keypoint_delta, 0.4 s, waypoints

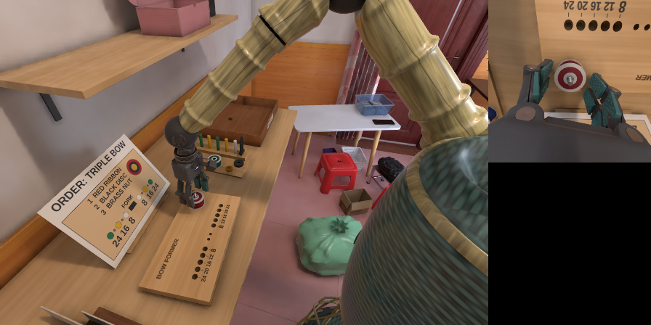R -170 568 544, 0 100 0, -46 0 -89, 66. Base. Camera 646, -1 63 78, 100 2 0

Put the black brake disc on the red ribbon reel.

R519468532512500479490500523 B500500500
